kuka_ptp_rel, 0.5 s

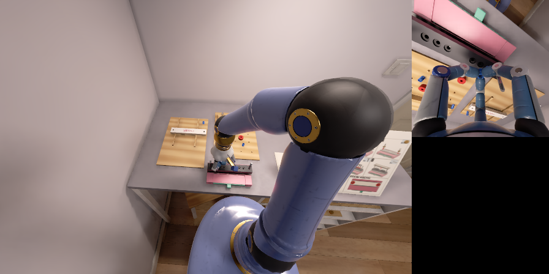R joints -1 12 23 133 -8 36 -61, 358 120 79, 1 0 -100, -1 100 0, 7, tips 0 -11 132, 10 6 132, -10 6 132. Torso joints 596. Base. Head 5 52. Camera 16 157 704, 62 5 -78, 8 -100 0

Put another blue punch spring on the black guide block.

PTP_REL {A1 0.18, A2 1.15, A3 -0.23, A4 0.88, A5 -0.19, A6 -1.88, A7 -0.27}
GRIP(0.0)
